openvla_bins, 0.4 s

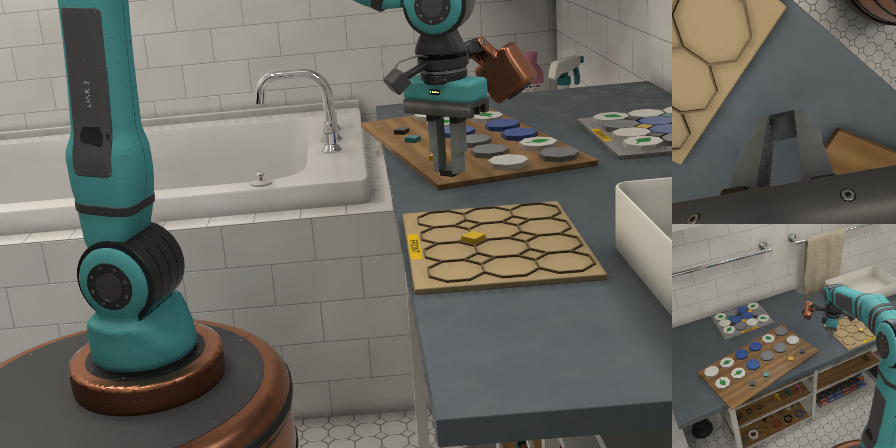R 159 -86 1328, 10 94 32, -76 -14 64, 20. Camera 415, -9 -94 -32

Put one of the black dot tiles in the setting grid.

132 154 68 131 140 132 1
